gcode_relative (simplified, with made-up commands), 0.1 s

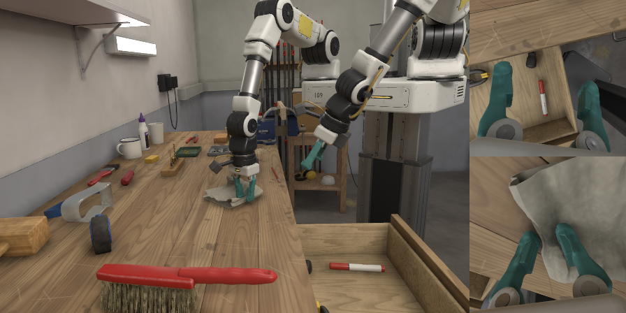R 474 -124 900, 0 0 -100, 7 -100 0, 19. L 401 45 1014, 14 -45 -88, -95 -31 0, 72. Camera 1056 519 1238, -63 -73 -25, -75 66 -5

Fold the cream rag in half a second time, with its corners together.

T1 G91 G1 X0.0 Y0.0 Z0.0 A0.0 B0.0 C0.0 S26.1
T2 G91 G1 X0.0 Y0.0 Z0.0 A0.0 B0.0 C0.0 S72.0
